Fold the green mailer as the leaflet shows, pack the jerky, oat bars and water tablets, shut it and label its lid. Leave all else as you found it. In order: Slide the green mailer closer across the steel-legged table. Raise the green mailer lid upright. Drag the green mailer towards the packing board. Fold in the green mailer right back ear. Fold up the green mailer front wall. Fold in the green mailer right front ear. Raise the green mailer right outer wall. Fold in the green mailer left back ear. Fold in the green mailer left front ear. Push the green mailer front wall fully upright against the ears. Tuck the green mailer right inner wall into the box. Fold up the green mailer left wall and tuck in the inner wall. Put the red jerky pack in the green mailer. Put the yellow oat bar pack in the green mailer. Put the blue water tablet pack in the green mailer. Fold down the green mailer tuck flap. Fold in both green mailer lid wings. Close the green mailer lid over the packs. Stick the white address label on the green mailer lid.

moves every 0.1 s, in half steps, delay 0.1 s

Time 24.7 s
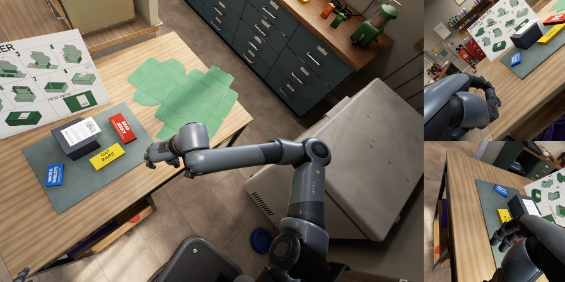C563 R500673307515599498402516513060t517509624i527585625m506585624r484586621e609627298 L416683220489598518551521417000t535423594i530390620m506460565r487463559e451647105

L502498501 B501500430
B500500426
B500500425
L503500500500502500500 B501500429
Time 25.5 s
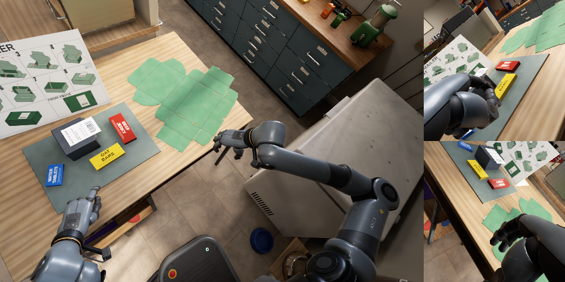C563 R556673319513599492415515551060t517509624i527585625m506585624r484586621e651627267 L445683273497598521513521403000t535423594i530390620m506460565r487463559e431647152

R497500500 L497498497 B500500477
B500500491
R496500499 L497500497500498500500
B500500500
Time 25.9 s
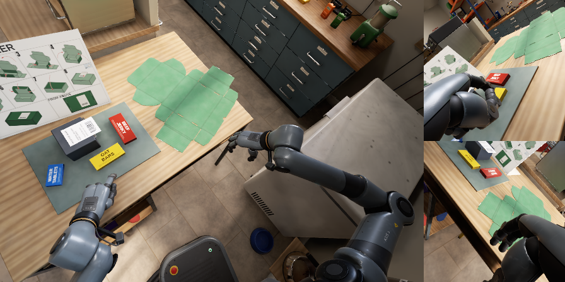C563 R564673318513599491419515556060t517509624i527585625m506585624r484586621e655628263 L450683279498598521507521402000t535423594i530390620m506460565r487463559e429646157

B500500497
B500500495
R502500501 B500500492
B500500491
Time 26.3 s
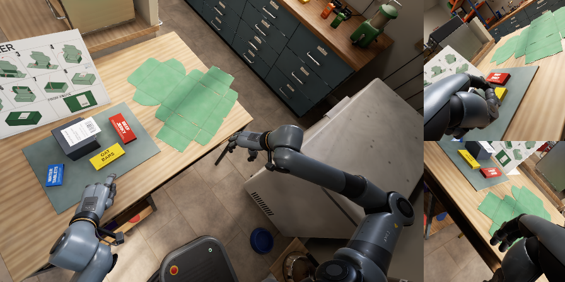C563 R565673318513599491419515557060t517509624i527585625m506585624r484586621e656628262 L451682279498598521507521402000t535423594i530390620m506460565r487463559e429646159

B500500489
B500500489
B500500488
B500500487
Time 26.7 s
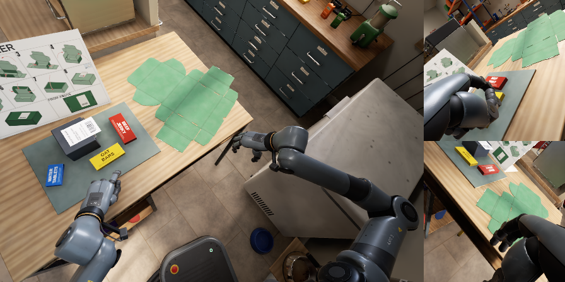C563 R569673318512599491421515559060t517509624i527585625m506585624r484586621e658628259 L454683283499598521504521402000t535423594i530390620m506460565r487463559e429646163

B500500486
B500500485
B500500485
B500500484
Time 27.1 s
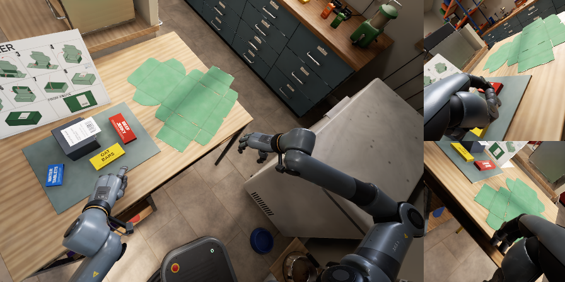C563 R575673317512599490424515563060t517509624i527585625m506585624r484586621e662628254 L459683287500598521499521402000t535423594i530390620m506460565r487463559e428646168

B500500483
B500500483
B501500483
B501500483
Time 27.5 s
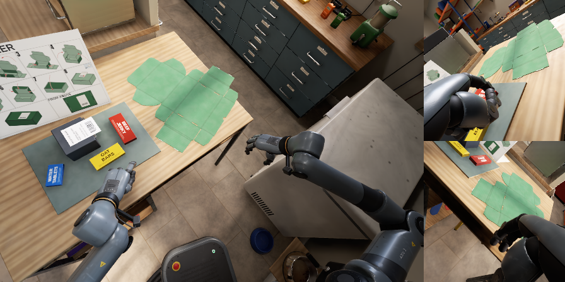C563 R582673316512599490427515566060t517509624i527585625m506585624r484586621e665628248 L464683292501598521494521402000t535423594i530390620m506460565r487463559e428646175

B500500482
B500500482
L501500498 B500500483
B500500484
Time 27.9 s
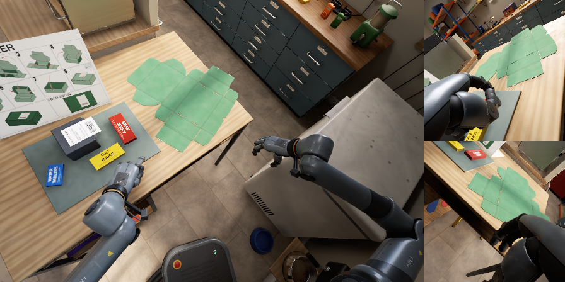C563 R590673314511599489431515570060t517509624i527585625m506585624r484586621e669628242 L471683297502598521489521403000t535423594i530390620m506460565r487463559e428646182

B500500484
B500500484
B500500485
B500500487
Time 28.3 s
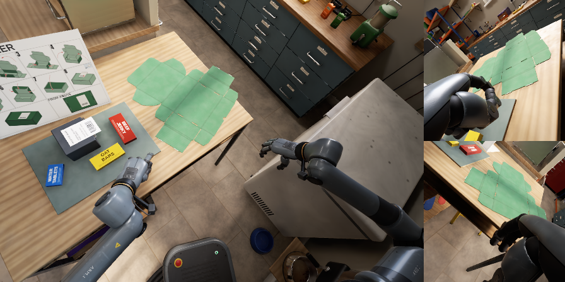C563 R596673312510599489434515574060t517509624i527585625m506585624r484586621e672628237 L477683301503598521484521403000t535423594i530390620m506460565r487463559e428647188

B500500488
B500500488
B500500489
B500500491
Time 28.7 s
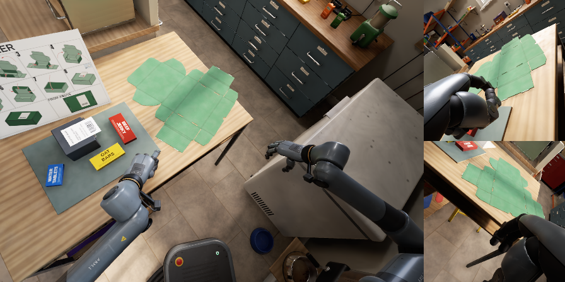C563 R601673311510599488437515576060t517509624i527585625m506585624r484586621e674628232 L481683303504598521481521404000t535423594i530390620m506460565r487463559e428647193

B500500493
B500500494
B500500495
B500500496
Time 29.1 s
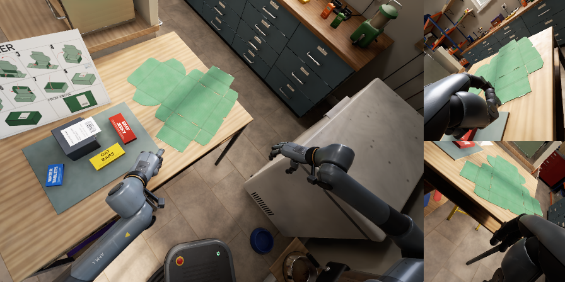C563 R604673310510599488439515577060t517509624i527585625m506585624r484586621e675628230 L484683305504598520479521405000t535423594i530390620m506460565r487463559e429647195

hold
hold
hold
hold
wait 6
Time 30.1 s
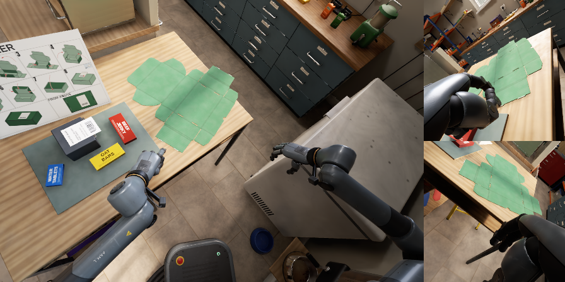C563 R605673309510599488439515578060t517509624i527585625m506585624r484586621e675628230 L485683305504598520478521405000t535423594i530390620m506460565r487463559e429647196

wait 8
L500496500500508500500
L501492498503520500500
L503486497504534498500
L503482497504548498500
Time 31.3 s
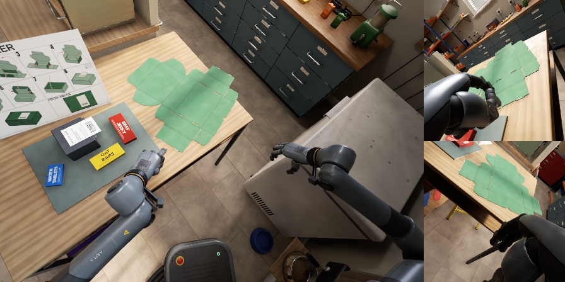C563 R605673309510599488439515578060t517509624i527585625m506585624r484586621e675628230 L485682305506598521468522408000t535423594i530390620m506460565r487463559e427641195

L501478498507556498500
L500478500507556498500e494460513
L502478501507558498500e503506521
L504478498507562498500e508530531
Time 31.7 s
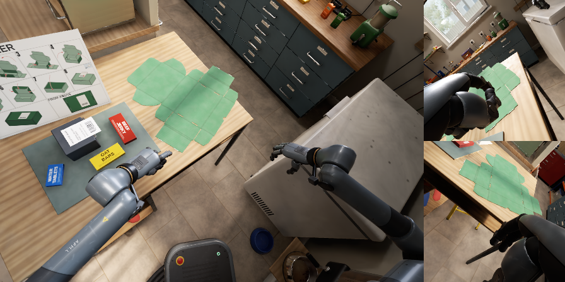C563 R605673309510599488439515578060t517509624i527585625m506585624r484586621e675628230 L485677305516597521434526429000t535423594i530390620m506460565r487463559e425631198

L504476498507564498500
L507476498507564498500
L507478498507564498500
L504478498507564498500
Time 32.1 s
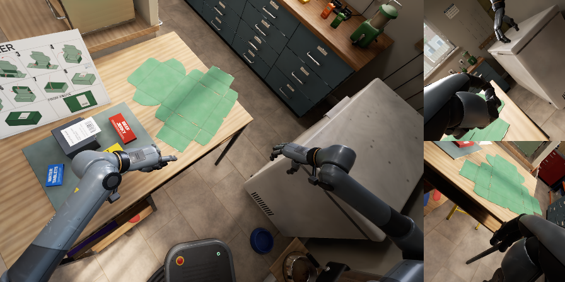C563 R605673309510599488439515578060t517509624i527585625m506585624r484586621e675628230 L487672304526595517410530469000t535423594i530390620m506460565r487463559e429640209

L504478498506564500500
L506480500506562500500
L506482500506556500500e527492569
L506482500504548501500e522480559
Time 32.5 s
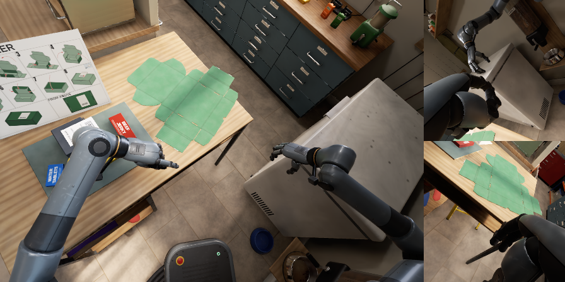C563 R605673309510599488439515578060t517509624i527585625m506585624r484586621e675628230 L488667304533594508406532516000t535423594i530390620m506460565r487463559e435642224

L503486500504534501500
L501494498502518501500
L500498497500508500500
hold
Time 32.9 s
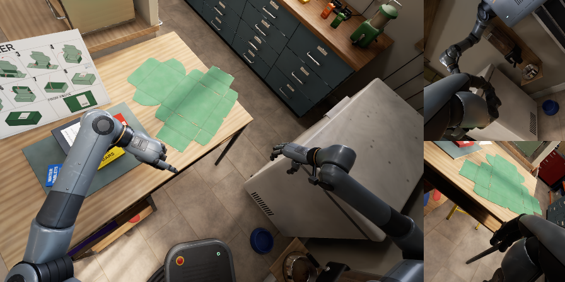C563 R605673309510599488439515578060t517509624i527585625m506585624r484586621e675628230 L489665304534594503412530537000t535423594i530390620m506460565r487463559e437641230

L500500500
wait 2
Lt500505507i500500501m500501503r500500501
Lt498521520i500503502m500500521r500503512
Lt491556531i499506503m500477550r500493542
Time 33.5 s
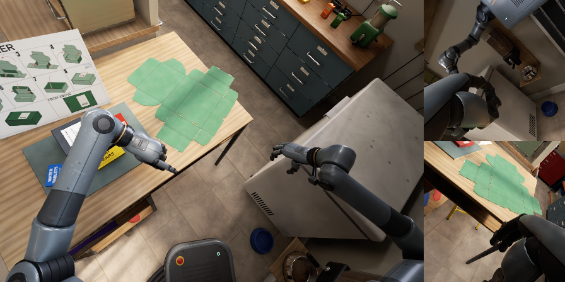C563 R605673309510599488439515578060t517509624i527585625m506585624r484586621e675628230 L489665304534594503412531537000t535425598i530390621m506461567r487463560e437641230

Lt485576523i499505503m500445555r497458560
Lt485567509i500504502m500436537r495432548
Lt489541497i500501501r495443521
Lt494519495i500499500m500480500
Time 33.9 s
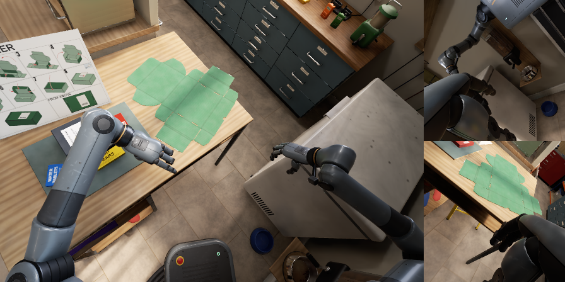C563 R605673309510599488439515578060t517509624i527585625m506585624r484586621e675628230 L489665304534594503412531537083t521501625i529396624m506406626r484416623e437641230

Lm500492499r499486498
hold
hold
Lr500498499
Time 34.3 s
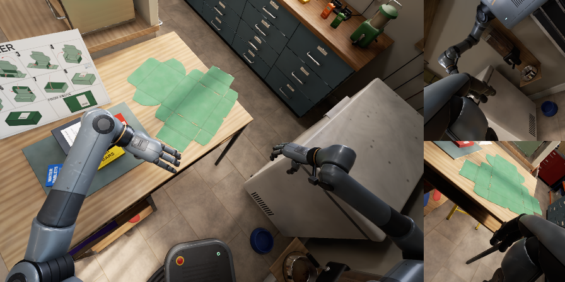C563 R605673309510599488439515578060t517509624i527585625m506585624r484586621e675628230 L489665304534594503412531537096t517513622i529395624m506393625r482394622e437641230

Ri500501500
Rt519510501i501511499m500505501r500501500
Rt545533492i503528493m500524501r499512500
Rt554557476i505548480m500548492r497528497
Rt534571459i505544475m500554482r496543487
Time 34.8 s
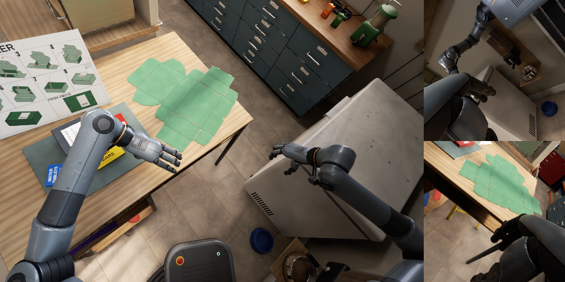C563 R605673309510599488439515578059t549526622i529604622m506600626r483593622e675628230 L489665304534594503412531537096t517513622i529395624m506393625r482393621e437641230

Rt497567457m500542478r496544478
Rt483542471i501511489m500521484r497525485
Rt487517489
Rt493502501i500497503m500493506r500497502
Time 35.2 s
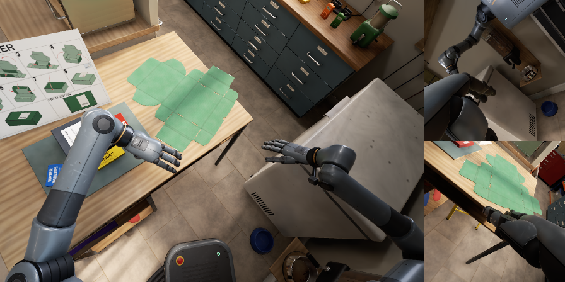C563 R605673309510599488439515578030t564600576i533641598m506650605r479639603e675628230 L489665304534594503412531537096t517513622i529395624m506393625r482393621e437641230

Rt494493510i499490510m500442522r503472515
Rt489486515i497477518m500399498r507420507
Rt481481515i497474518m500404456r508404467
Rt481484510m500447440r505432442
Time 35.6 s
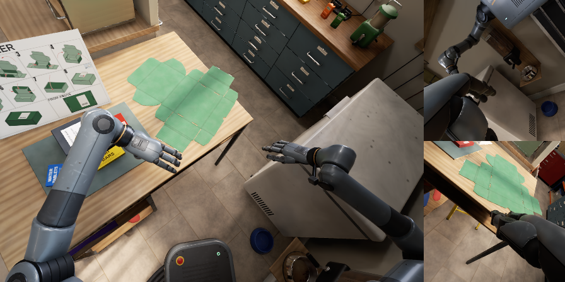C563 R605673309510599488439515578000t554592587i531626612m506570619r484582619e675628230 L489665304534594503412531537096t517513622i529395624m506393625r482393621e437641230

Rt485492503i499489506
Rt494494502r500499478
Rt497497502m500500496r500501493
Rt498498501
